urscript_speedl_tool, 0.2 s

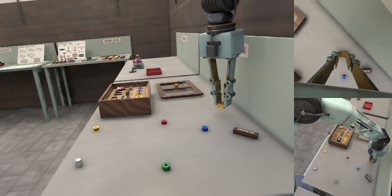R 257 261 710, 7 100 6, 61 0 -79, 27. Base. Camera 328, -3 31 95, 100 9 0

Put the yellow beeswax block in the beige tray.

speedl(in_tool([-0.081, -0.200, -0.086, -0.04, -0.01, 0.27]), a=5)
rq_move(229)
set_base([0.000, 0.000, 0.00])
